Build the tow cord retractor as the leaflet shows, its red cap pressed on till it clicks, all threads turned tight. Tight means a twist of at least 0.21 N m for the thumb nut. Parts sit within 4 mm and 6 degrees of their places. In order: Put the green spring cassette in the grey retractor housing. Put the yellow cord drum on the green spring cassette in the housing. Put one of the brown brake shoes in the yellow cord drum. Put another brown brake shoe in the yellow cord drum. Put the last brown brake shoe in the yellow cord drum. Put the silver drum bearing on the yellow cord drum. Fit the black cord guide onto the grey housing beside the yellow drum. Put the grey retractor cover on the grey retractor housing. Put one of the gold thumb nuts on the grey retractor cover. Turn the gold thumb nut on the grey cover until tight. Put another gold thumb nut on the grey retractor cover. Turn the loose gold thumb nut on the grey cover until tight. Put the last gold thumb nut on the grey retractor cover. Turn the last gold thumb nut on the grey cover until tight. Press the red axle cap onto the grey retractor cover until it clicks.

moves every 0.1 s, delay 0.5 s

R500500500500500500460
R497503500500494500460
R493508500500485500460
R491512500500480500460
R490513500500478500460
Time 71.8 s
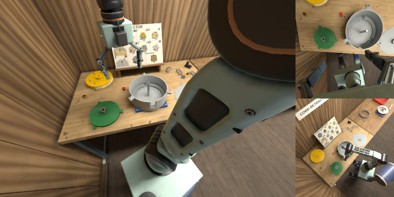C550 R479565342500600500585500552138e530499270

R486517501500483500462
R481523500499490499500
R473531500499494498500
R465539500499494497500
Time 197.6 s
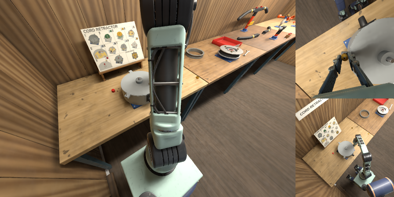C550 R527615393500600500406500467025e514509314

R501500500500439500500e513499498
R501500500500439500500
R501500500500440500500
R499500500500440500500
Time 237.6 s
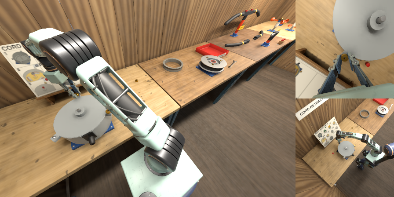C550 R390616355500600500495500400025e462529307

R500500500500440500500
R500500501500439500500
R500500501500439500500e508503513
R500500500500440500500
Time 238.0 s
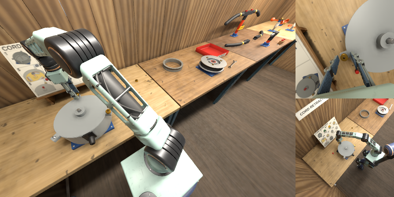C550 R390615355500600500551500414046e464528309

R501500500500440500500
R500500500500440500500
R500500500500441500500
R500500500500440499500
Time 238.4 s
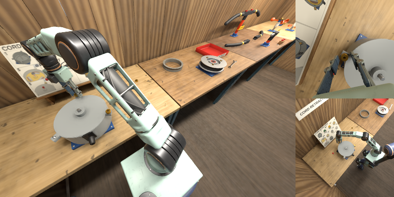C550 R390615355500600500599500486046e466529313

R500500500500440499500
R500500500500440500500
R500500501500440500500e507506513
R500500500500440500500
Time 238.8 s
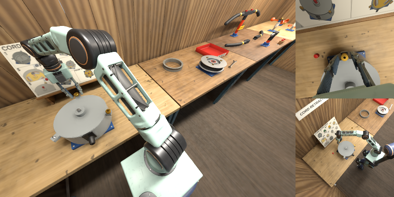C550 R390615355499600500572501569046e469530318

R500501500500440500500
R500501500500440500500
R500500500500441500500
R500500501500440500500
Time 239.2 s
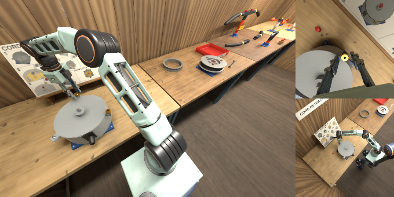C550 R390615355500600500491500600046e471532322

R500500500500444499472
R500500500500466500500
R500500500500487500500
hold
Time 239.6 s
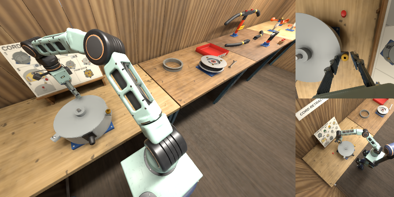C550 R390615355499600499416500555046e473534327

R500500500
hold
R501500500500505500500
R501500500500525500500
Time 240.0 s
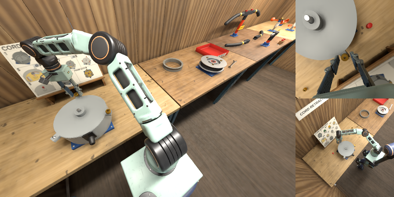C550 R390615355500600499401500484039e474537330

R501500500500547500500e498495495
R500500500500558500500
R500500500500561500500
R500500500500561500500
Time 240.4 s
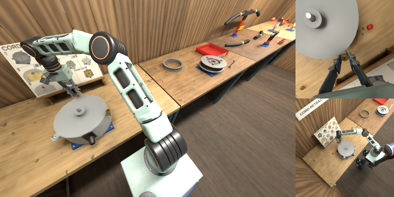C550 R390615355500600499402500482026e474537331

R500500500500560500500
R500500500500560500500
R500500500500560500500
R500500500500560500500
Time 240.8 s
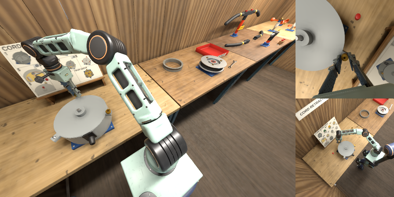C550 R390615355499600499408500539026e474535328

R500500500500560500500e495497492
R500499500500560499500
R500499500500560500500
R500499500500560500500
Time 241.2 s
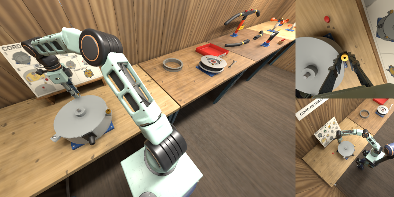C550 R390615355499600499474501596026e472532324

R500499500500560500500
R500499500500559500504
R500499500500559500500
R500499500500561500500
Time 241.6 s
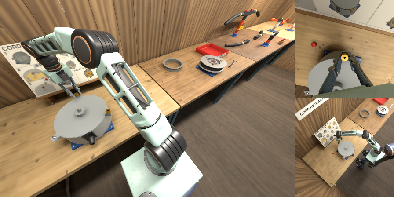C550 R390615355500600499559501581026e469531319

R500499500500560500500
R500499500500560500500
R501499500500560500500e496499493
R501499500500560500500
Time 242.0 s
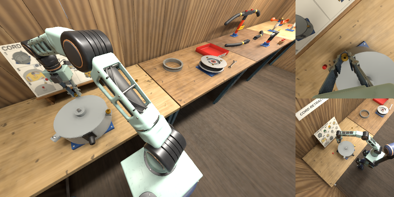C550 R390616355500600499600500504025e467529315

R501499500500556500500
R501499499500535500500
hold
hold
